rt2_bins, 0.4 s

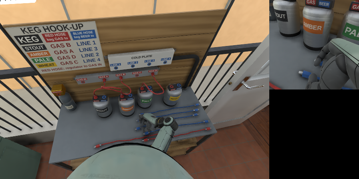R 490 -87 42, -13 48 -87, 96 27 0, 12, tips 22 34 128, 23 79 130, 8 52 88, -13 48 78. Base. Camera 106 -6 953, 63 -5 -78, -9 -100 0

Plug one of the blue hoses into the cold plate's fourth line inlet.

0 129 125 132 128 128 128 224 128 128 128 128 128 128 128 128 128 128 128 128 128 128 128
